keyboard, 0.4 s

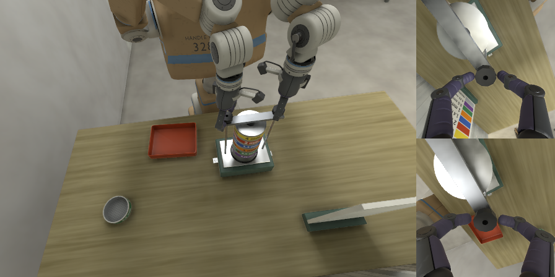R 29 466 332, 0 100 0, -41 0 -91, 41, tips 0 -30 130, 0 27 131. L 183 450 351, 0 100 0, 42 0 91, 38, tips 0 28 146, 0 -27 146. Base. Camera 774, -5 87 50, 100 6 0

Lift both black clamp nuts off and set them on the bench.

R> e49 z2 thumb 0 1 0 L> f1 e48 z3 index 0 -1 0
